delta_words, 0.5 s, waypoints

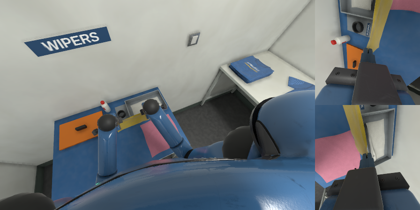R -69 663 362, -18 91 38, -36 -42 83, 2. L -253 663 284, -18 91 39, 35 42 -83, 2. Base. Head -16 58. Camera 853, 0 85 53, 100 0 0

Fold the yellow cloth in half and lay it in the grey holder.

R right 50 down 2 away 115 tipaway 2 tipleft 1 open 3 L right 50 down 2 away 114 tipaway 2 tipleft 1 close 2 B500500500 E501500
